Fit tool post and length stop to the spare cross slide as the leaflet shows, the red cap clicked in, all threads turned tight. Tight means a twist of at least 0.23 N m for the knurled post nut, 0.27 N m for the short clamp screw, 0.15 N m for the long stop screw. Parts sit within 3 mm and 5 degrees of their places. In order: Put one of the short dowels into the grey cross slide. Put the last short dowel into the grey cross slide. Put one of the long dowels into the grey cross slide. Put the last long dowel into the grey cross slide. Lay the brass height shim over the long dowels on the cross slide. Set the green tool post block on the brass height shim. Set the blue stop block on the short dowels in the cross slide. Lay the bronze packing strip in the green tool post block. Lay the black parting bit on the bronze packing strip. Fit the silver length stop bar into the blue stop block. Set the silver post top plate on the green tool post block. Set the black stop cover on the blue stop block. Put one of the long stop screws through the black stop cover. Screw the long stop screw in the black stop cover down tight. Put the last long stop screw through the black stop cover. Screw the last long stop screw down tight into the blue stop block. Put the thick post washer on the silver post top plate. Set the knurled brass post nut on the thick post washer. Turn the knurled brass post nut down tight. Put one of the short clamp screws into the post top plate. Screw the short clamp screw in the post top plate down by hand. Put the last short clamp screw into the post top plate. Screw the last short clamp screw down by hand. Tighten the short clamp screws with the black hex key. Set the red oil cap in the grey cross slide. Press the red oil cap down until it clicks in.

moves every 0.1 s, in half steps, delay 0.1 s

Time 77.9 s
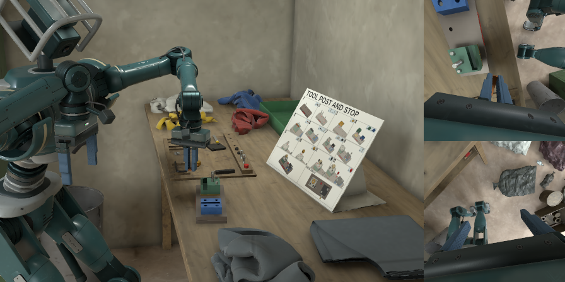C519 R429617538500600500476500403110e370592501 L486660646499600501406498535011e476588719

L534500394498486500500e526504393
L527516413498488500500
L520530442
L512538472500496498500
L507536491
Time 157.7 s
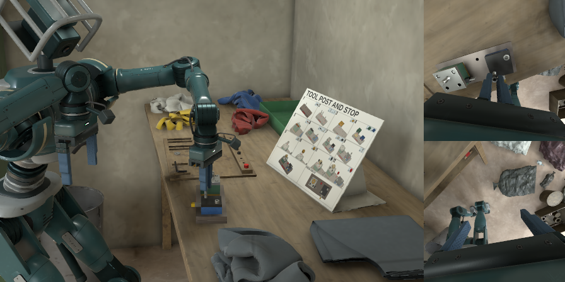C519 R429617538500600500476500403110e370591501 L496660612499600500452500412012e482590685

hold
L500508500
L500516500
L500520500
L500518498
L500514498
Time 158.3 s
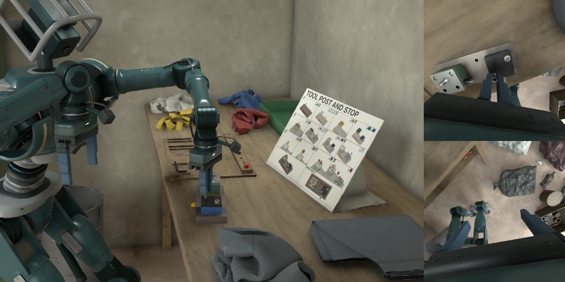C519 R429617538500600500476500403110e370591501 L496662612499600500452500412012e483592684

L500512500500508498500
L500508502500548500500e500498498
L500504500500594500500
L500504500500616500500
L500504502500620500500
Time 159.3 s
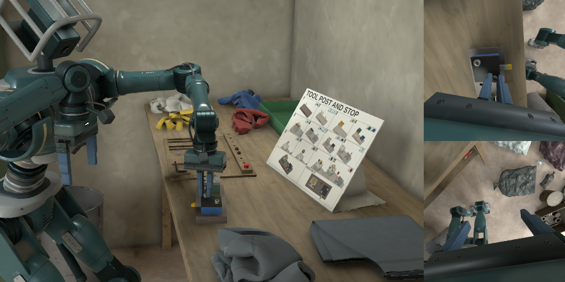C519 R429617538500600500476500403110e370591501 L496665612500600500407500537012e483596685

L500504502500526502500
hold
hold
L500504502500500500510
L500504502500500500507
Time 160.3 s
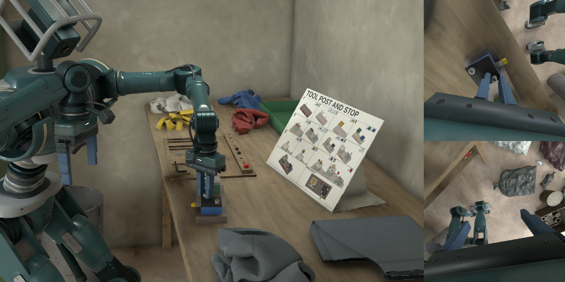C519 R429617538500600500476500403110e370591501 L496665612499600500424499564019e483597685

L500484500
hold
hold
L493500493500468500481
L484500486500436500500e498488488
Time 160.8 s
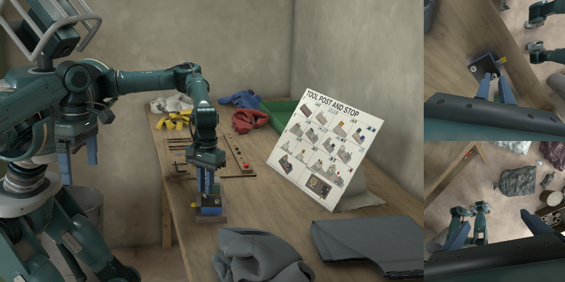C519 R429617538500600500476500403110e370591501 L496662612499600500424499564019e483595685

L477502483500424500500
L475504482500428500500
L482516491500456500500
L494522499
L507518505500498500500
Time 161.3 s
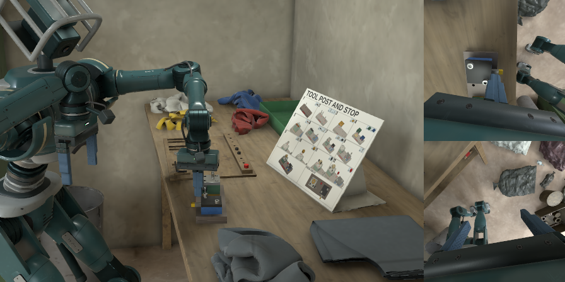C519 R429617538500600500476500403110e370591501 L491663608499600500401499514000e483594682

L514506510
L515500530
L509500547
L505500536
L492498503
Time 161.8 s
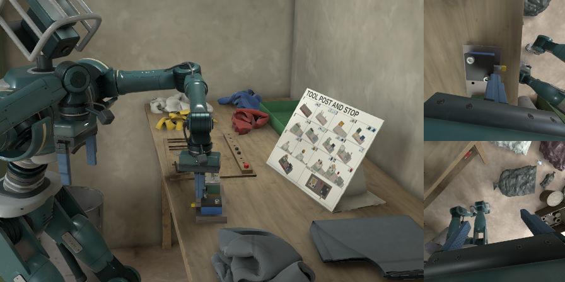C519 R429617538500600500476500403110e370591501 L492666614499600500401499513000e483595687

L490498473
L494500460
L504500475
L512500496
L512500526
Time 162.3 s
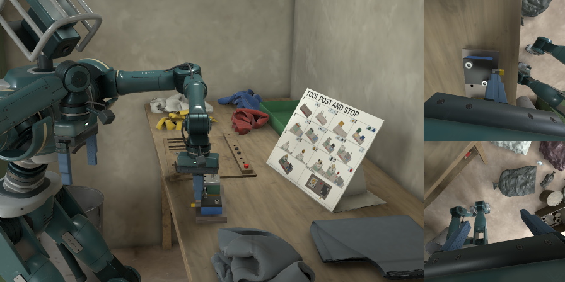C519 R429617538500600500476500403110e370591501 L492666609499600500401499513000e483595683

L509500545
L503500534
L494500503
L490500473
L494500462
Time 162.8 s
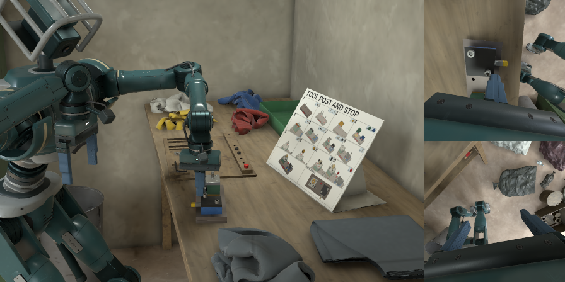C519 R429616538500600500476500403110e370591501 L492666615499600500401499513000e483595688

L504500475
L512500498
L512500526
L509500547
L503500534
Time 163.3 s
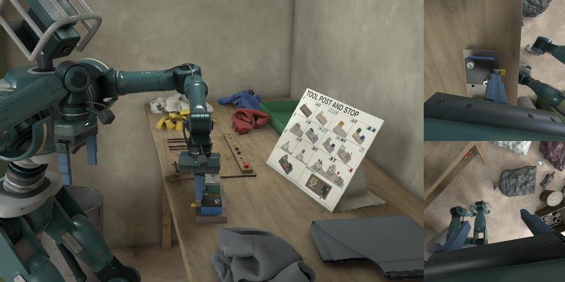C519 R429617538500600500476500403110e370591501 L492666611498600500401499513000e483595684

L492500503
L490500473
L496498460
L504500475
L512500498
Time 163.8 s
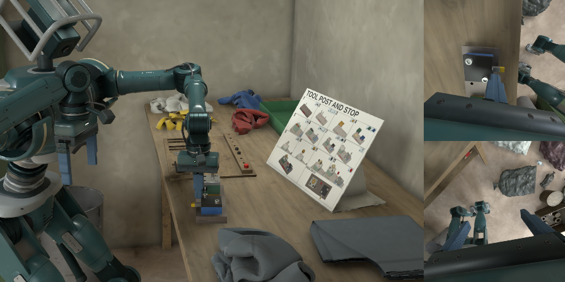C519 R429617538500600500476500403110e370591501 L491665610499600500401499513000e483595684

L512500526e501494520
L509500547e500488542
L505500536
L493500505
L490500473
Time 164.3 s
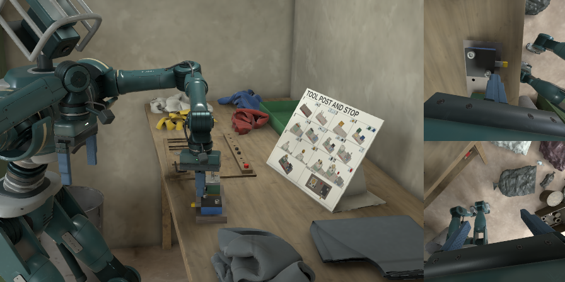C519 R429617538500600500476500403110e370591501 L493666615499600500401499513000e483594688

L494500460
L504500475
L512500498
L512500526
L509500545
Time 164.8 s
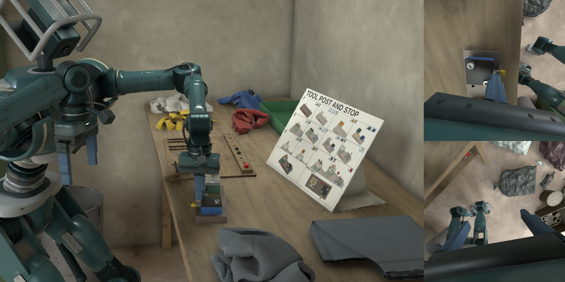C519 R429617538500600500476500403110e370591501 L492666609499600500401499513000e483595682

L503500536
L493500507
hold
L495500497
hold
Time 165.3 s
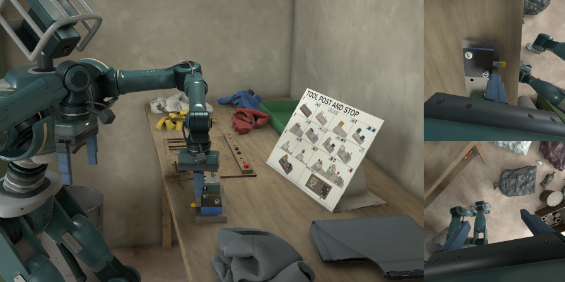C519 R429617538500600500476500403110e370591501 L491666614499600500401499513000e483594687

hold
L498500484
L500500472
L505500479
L510500498
L510500523
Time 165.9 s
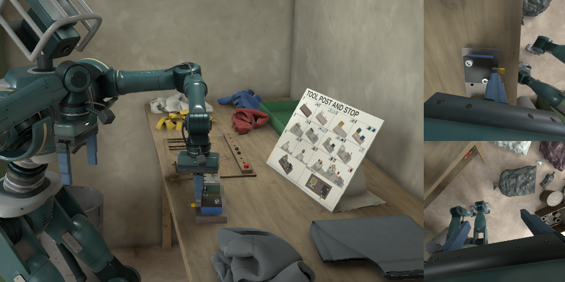C519 R429617538500600500476500403110e370591501 L492666610499600500401499513000e483595684

L510500539
L502500528
L492500501
L488500477
L495498468
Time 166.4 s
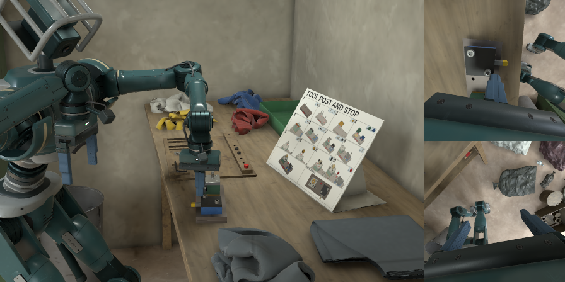C519 R429616538500600500476500403110e370591501 L492666615499600500401499513000e483595688

L505500481
L512500498
L512500523
L510500537
L500500526
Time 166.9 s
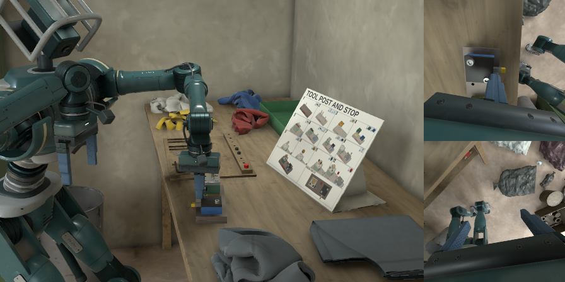C519 R429617538500600500476500403110e370591501 L492666612499600500401499513000e483595685

L492500501
L488500477
L495498468
L505500479
L512500498
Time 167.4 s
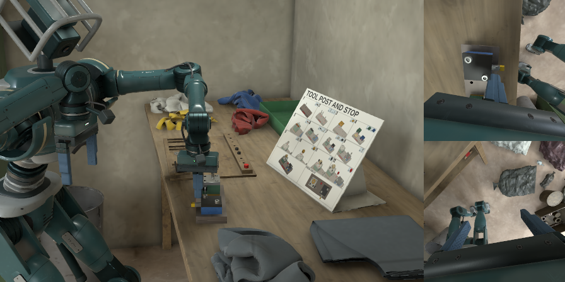C519 R429617538500600500476500403110e370591501 L491666611499600500401499513000e483595685

L512500523
L510500539
L503496532
L496494515
L497488496
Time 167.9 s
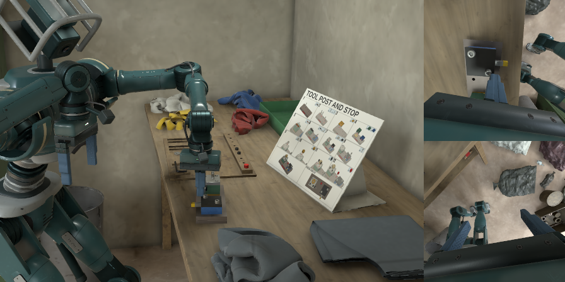C519 R429617538500600500476500403110e370591501 L493665616499600500401499513000e483595689

L506482489
L507486491
hold
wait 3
L500502500
hold
